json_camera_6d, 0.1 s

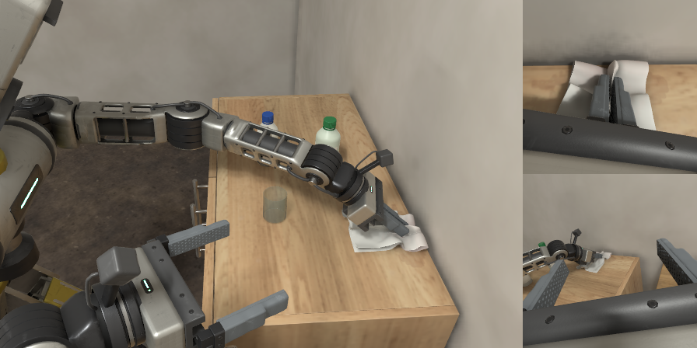R -18 97 471, 85 -26 46, 53 51 -68, 110. L 272 104 850, 77 58 25, -19 59 -78, 5. Camera 610, 0 -80 -60
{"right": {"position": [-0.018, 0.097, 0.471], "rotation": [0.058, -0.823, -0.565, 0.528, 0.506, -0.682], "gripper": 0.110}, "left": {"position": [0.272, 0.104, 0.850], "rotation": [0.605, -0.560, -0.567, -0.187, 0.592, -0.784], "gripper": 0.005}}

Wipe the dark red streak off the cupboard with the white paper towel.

{"right": {"position": [-0.017, 0.097, 0.471], "rotation": [0.059, -0.823, -0.565, 0.529, 0.506, -0.682], "gripper": 0.110}, "left": {"position": [0.274, 0.134, 0.817], "rotation": [0.555, -0.573, -0.603, -0.246, 0.579, -0.777], "gripper": 0.005}}
